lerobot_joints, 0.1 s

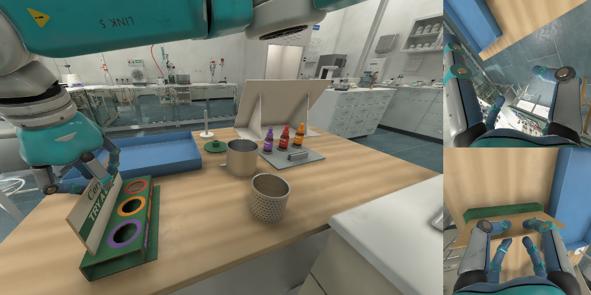R joints 90 7 -83 78 -107 80 -38, 442 81 124, 26 -2 -96, 60 -78 18, 30, tips 0 -22 123, 22 0 124, 0 22 123, -22 0 123. L joints 59 95 -70 135 -127 48 -97, 438 345 195, 61 -12 -78, -78 -21 -58, 66, tips 0 40 120, 96 0 109, 0 -40 120, -95 0 110. Torso joints 520. Base. Head -24 27. Camera 160 -37 293, 81 -36 -45, -41 -91 0
{"right_j1.pos": 89.9, "right_j2.pos": 7.2, "right_j3.pos": -83.0, "right_j4.pos": 77.8, "right_j5.pos": -106.9, "right_j6.pos": 80.5, "right_j7.pos": -38.1, "right_grip.pos": 24, "right_thumb_x.pos": 0.0, "right_thumb_y.pos": -22.0, "right_thumb_z.pos": 122.9, "right_index_x.pos": 21.5, "right_index_y.pos": 0.0, "right_index_z.pos": 123.5, "right_middle_x.pos": 0.0, "right_middle_y.pos": 21.8, "right_middle_z.pos": 122.7, "right_ring_x.pos": -21.7, "right_ring_y.pos": 0.0, "right_ring_z.pos": 123.2, "left_j1.pos": 59.2, "left_j2.pos": 95.4, "left_j3.pos": -70.0, "left_j4.pos": 135.1, "left_j5.pos": -127.3, "left_j6.pos": 48.2, "left_j7.pos": -97.4, "left_grip.pos": 53, "left_thumb_x.pos": 0.0, "left_thumb_y.pos": 39.6, "left_thumb_z.pos": 119.9, "left_index_x.pos": 96.0, "left_index_y.pos": 0.0, "left_index_z.pos": 108.7, "left_middle_x.pos": 0.0, "left_middle_y.pos": -40.3, "left_middle_z.pos": 120.1, "left_ring_x.pos": -95.2, "left_ring_y.pos": 0.0, "left_ring_z.pos": 109.5, "t1.pos": 519.8, "forward.pos": 0.0, "left.pos": 0.0, "turn_left.pos": 0.0, "pan.pos": -24.1, "tilt.pos": 27.0}

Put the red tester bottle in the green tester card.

{"right_j1.pos": 92.2, "right_j2.pos": 8.4, "right_j3.pos": -81.2, "right_j4.pos": 80.3, "right_j5.pos": -105.0, "right_j6.pos": 82.8, "right_j7.pos": -37.1, "right_grip.pos": 24, "right_thumb_x.pos": 0.0, "right_thumb_y.pos": -21.8, "right_thumb_z.pos": 122.8, "right_index_x.pos": 21.9, "right_index_y.pos": 0.0, "right_index_z.pos": 123.2, "right_middle_x.pos": 0.0, "right_middle_y.pos": 21.6, "right_middle_z.pos": 122.7, "right_ring_x.pos": -21.7, "right_ring_y.pos": 0.0, "right_ring_z.pos": 123.2, "left_j1.pos": 59.2, "left_j2.pos": 95.4, "left_j3.pos": -70.0, "left_j4.pos": 135.1, "left_j5.pos": -127.3, "left_j6.pos": 48.2, "left_j7.pos": -97.4, "left_grip.pos": 53, "left_thumb_x.pos": 0.0, "left_thumb_y.pos": 39.0, "left_thumb_z.pos": 119.5, "left_index_x.pos": 95.9, "left_index_y.pos": 0.0, "left_index_z.pos": 108.8, "left_middle_x.pos": 0.0, "left_middle_y.pos": -40.4, "left_middle_z.pos": 120.4, "left_ring_x.pos": -97.1, "left_ring_y.pos": 0.0, "left_ring_z.pos": 107.4, "t1.pos": 519.8, "forward.pos": 0.1, "left.pos": 0.0, "turn_left.pos": 0.0, "pan.pos": -24.1, "tilt.pos": 27.0}
